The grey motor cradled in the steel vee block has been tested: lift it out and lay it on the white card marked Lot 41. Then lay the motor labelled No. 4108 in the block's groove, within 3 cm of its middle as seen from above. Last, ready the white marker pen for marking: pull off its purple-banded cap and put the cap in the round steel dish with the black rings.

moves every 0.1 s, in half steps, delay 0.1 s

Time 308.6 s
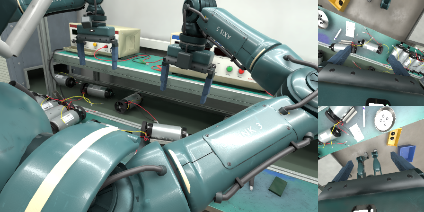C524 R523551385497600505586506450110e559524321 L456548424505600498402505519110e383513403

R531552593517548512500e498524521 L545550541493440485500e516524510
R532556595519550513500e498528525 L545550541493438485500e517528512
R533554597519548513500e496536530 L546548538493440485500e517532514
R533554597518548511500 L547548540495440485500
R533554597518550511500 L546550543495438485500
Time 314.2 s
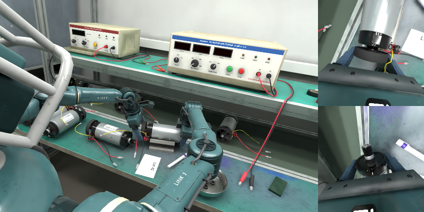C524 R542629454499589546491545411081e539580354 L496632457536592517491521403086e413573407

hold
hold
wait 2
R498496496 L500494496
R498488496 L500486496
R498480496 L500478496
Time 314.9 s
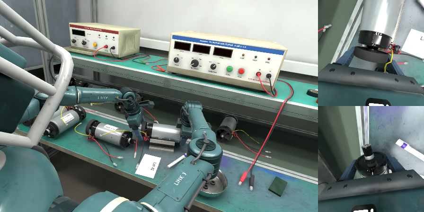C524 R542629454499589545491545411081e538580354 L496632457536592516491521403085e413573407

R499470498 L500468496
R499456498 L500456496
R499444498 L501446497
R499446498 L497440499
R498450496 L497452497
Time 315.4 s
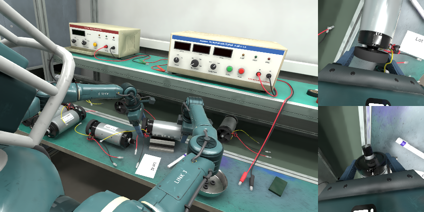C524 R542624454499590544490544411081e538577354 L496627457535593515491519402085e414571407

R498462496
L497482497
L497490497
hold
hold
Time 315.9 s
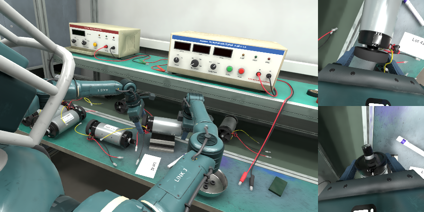C524 R542621454499590544490544411081e538575354 L496623457535592515491520402085e413569406

hold
R494480481502502499500 L495486489504506498500
R491478465502508499500 L491482480504510498500
R486474445502514499500 L488478468504516498500
R482472431504518500500 L487476462504522498500
R475474417504524500500 L483478453504526498500
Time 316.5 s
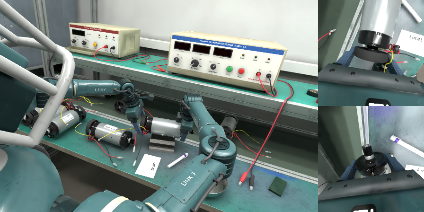C524 R540620448503589545485545412081e545573348 L495622454537592514485521403085e409567408

R472474409504526500500 L483480448504528498500
R468476405503528501500 L483484444504530498500
R467480407503528501500 L484486446504530498500
R465484408503528501500e523482454 L486490445504532498500
R465490408504528500500e519482459 L488496444504532498500
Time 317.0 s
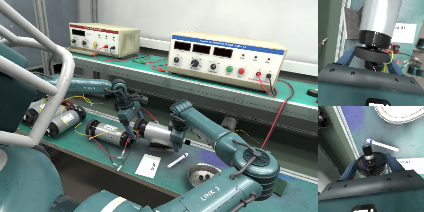C524 R533618424515588545465547419081e558568331 L491620441540591507462523410085e398565410

R464502411504526500500e516494467 L490508443504530498500
R466514421503524501500e512504477 L491522447503528497500
R474534444503518501500e505510491 L493542459501522497500
R484546470503510501500e501518502 L497552475502514499500
R492544488e500520504 L498550486
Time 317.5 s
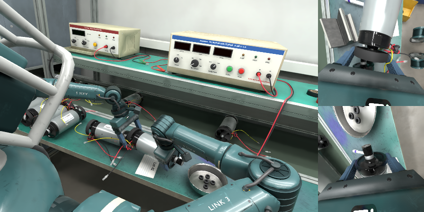C524 R525626401526587542447549431081e562569323 L488628429542591499443525422085e392569411

R497534497e497518508 L500540491
R496518502e497516508 L499526494
R496506502e498510505 L500514496
R496502502e496506506 L499510494
R496500502e497502503 L499508494
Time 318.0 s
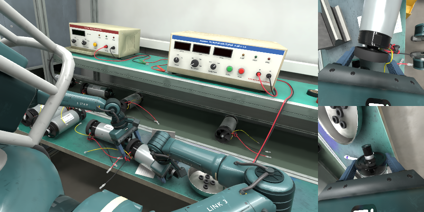C524 R525636400526587541446549431081e562573324 L488638428541591498442525423085e393573412

R498496501e498498501
L502502495
hold
hold
R499500503 L501506493500504500500
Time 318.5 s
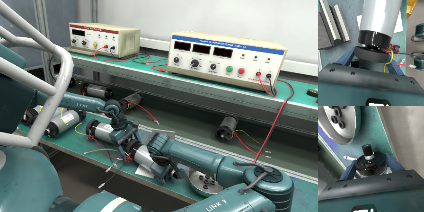C524 R525637400526587542447549431081e562573325 L488639428542591499442526423085e392574412

R500512504501502502514 L502516495500504500514
R500514504501502502510 L502516495500504500512
hold
R501512497498500501500
hold
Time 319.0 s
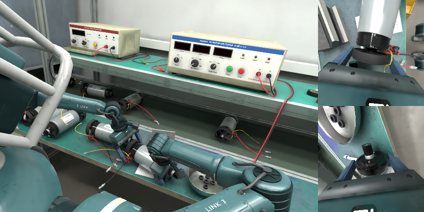C524 R525637401526587543446550432090e562574325 L488640427542591498441526424097e393575412

hold
R495496489 L489490501e491486500
R491476480 L478468501e482470499
R486450474 L470440502e471462498
R481436467 L465426501e463464497
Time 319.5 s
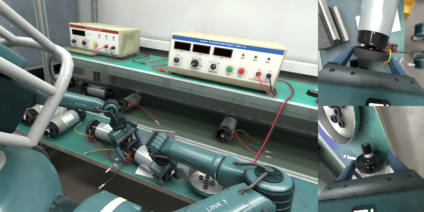C524 R523633399526587542446549432091e563571323 L485635428542591498441526424097e389570412

R476426467 L457420506500498500500
R472426473498500501504 L450426512500496500503
R458436499496496502500 L437442526498494501500
R445452529495492502506 L425464538498492501505
R438474557493490503500 L414482552498488501500
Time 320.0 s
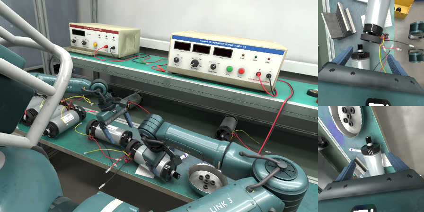C524 R516616393525587542447549431095e561564323 L473617431542591499443526422100e378564410

R437492575491488504504e451484575 L412494558497486503504
R436500582492486506500 L411498560499486503500
R438500581494488505504 L411502560498486501500
R438502581494488505500 L409506561498484501500e451506485
R439506583492486506500 L412512558498484501500
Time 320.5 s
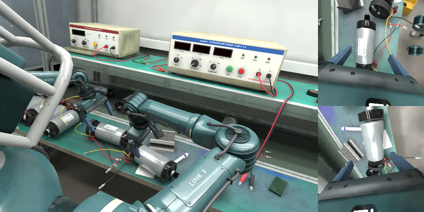C524 R497612414516592537454540421108e544561347 L447615448541591503454524415108e359566406

R440512580492486506500 L416518556498486501500
R439520578494488505500 L422524551498488501500
R443524577495488502500 L440520538499490503500
R449526567495488502500 L461514526501492502500
R461522550497492503500 L482506513
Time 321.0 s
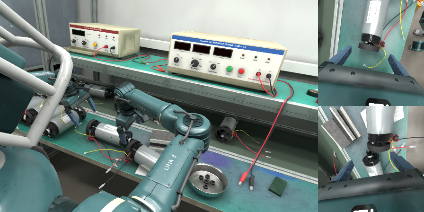C524 R480617435508595531462531413108e523567362 L427620460540592507464522409108e351569403

R476516535499494503500
R489508518 L500500500
hold
hold
hold
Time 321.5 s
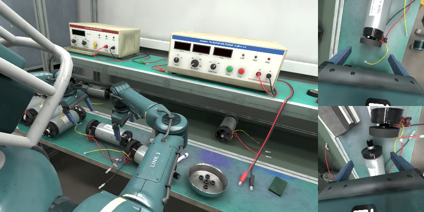C524 R475620441506595530465530411108e517569364 L425621461539592508465523409108e351570403

hold
R501514502502500499497 L507512501
R500530504505502498489 L514528502500502500493
R501546508509502496500 L520544504
R501554511513500494497 L521552503500500500490
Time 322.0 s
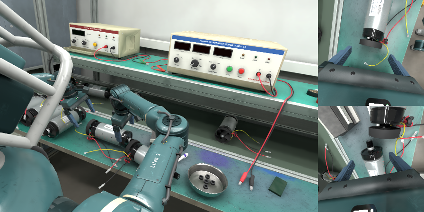C524 R475623441507595531465532412097e518570364 L427624462539592507464523409108e352571404

R503552512515500493500 L521550502
R504542514513500494500 L519540502
R504532514512500497500 L514530502500500500500
R501524511510500498500 L512528501e513502505
R501514506 L505516502e508498503
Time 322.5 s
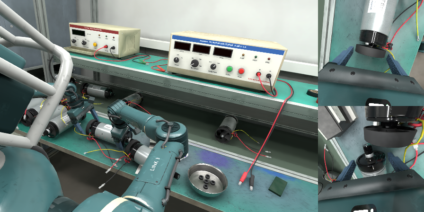C524 R476636445511590543466544417094e518576365 L432636462539592507464522409098e357575407

R501504502502500499497 L503502501500500500497
hold
R500500500500500500460 L500500500500500500460
R500500500500500500460 L500500500500500500460
R499500498500500500460 L499502498500500500460
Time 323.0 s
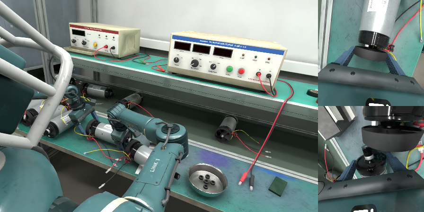C524 R476637446512589544466546418082e518577365 L433637463539592507464522409086e358575407

R499500498500500500490 L498502496500500500490
R499500498498500501490 L498502496498500501490
R500500500498500501490 L498502496498500501490
hold
hold
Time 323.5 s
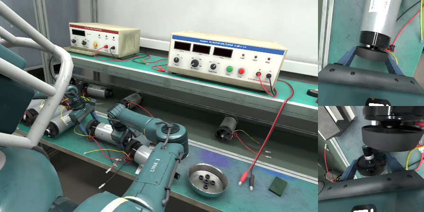C524 R476637446512589545466546418081e518577365 L433637463540592507464523409083e358575407

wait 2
R500490500 L499492498
R499480503 L498484501
R498474514502500499500 L497478512502502499500
R497470532505500498500 L496472530505502498500
R503468549509502496500 L500470548507502497500
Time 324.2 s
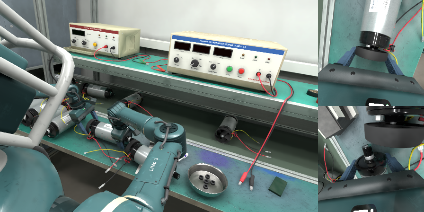C524 R476636448512589544467545417081e517577365 L432637465539592507464522409083e358575407

R508470560510502498500 L506470561509502496500
R519456562512500497500 L514458564512502497500
R527442560511500495500 L521444561512500497500
R526420537509498496500 L520422535
R519408513504496498500 L513408509504498498500
